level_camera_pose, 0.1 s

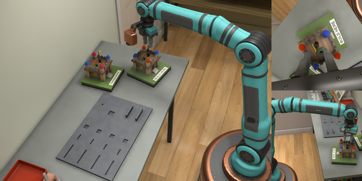R 19 1035 1371, 1 100 0, 61 -1 -79, 33. Camera 1214, -3 71 70, 100 4 0
R505759593501600500561499421033

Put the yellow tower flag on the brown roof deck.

R509745589501600500561499421073
